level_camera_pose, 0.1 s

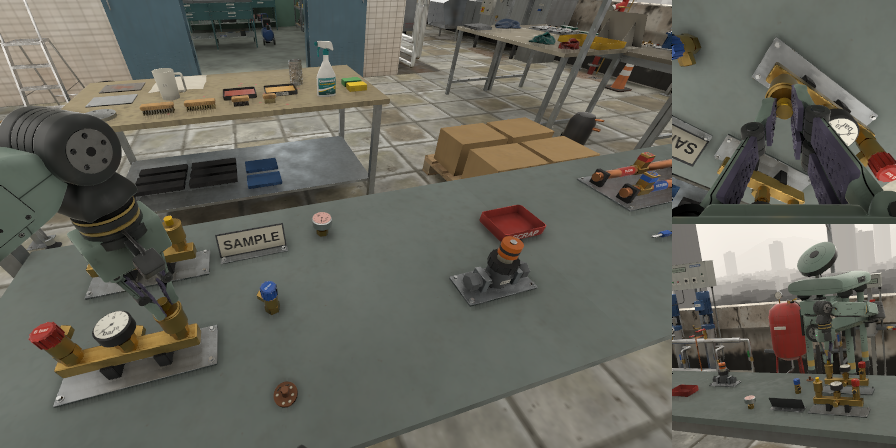R -263 378 275, 0 100 0, -63 1 -78, 14. Base. Head -7 40. Camera 538, 0 65 76, 100 0 0
R434595319500600500437501422014 B500500500 E500500

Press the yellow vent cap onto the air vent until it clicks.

R434596319500600500437501422000 E501500
